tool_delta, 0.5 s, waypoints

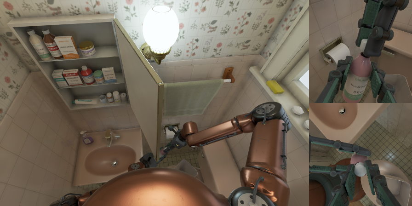R 83 978 396, -43 90 -3, 37 20 91, 22. L 56 1030 392, 62 49 61, 58 25 -78, 37. Camera 1595, 0 78 62, 100 0 0

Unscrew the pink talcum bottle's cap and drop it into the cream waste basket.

R481519497499500500478 L468458447513497495465
